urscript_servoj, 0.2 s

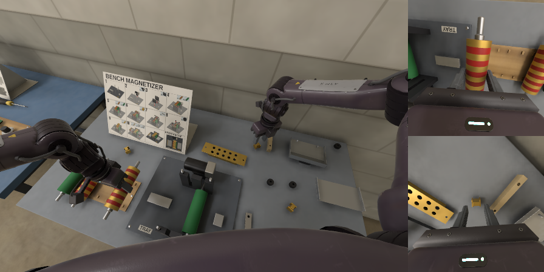R joints 95 43 -127 80 -57 9 113, 529 -313 886, 0 0 -100, 26 -97 0, 37. L joints 97 67 -119 120 -65 -2 -64, 360 254 930, -6 -13 -99, 40 90 -15, 48. Torso joints 811. Base. Camera 130 -7 1512, 58 -7 -81, -12 -99 0
servoj([1.6540, 0.7538, -2.2115, 1.3914, -0.9992, 0.1593, 1.9728]) # right
rq_move(170) # right
servoj([1.6940, 1.1758, -2.0820, 2.1018, -1.1332, -0.0275, -1.1129]) # left
rq_move(145) # left
set_torso([0.811])
set_base([0.000, 0.000, 0.0000])

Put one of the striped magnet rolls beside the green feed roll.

servoj([1.6502, 0.7517, -2.2125, 1.3874, -0.9959, 0.1595, 1.9717]) # right
servoj([1.7224, 1.1892, -2.0065, 2.1680, -1.1504, 0.1168, -1.0421]) # left
rq_move(168) # left
set_base([0.000, 0.000, -0.0004])
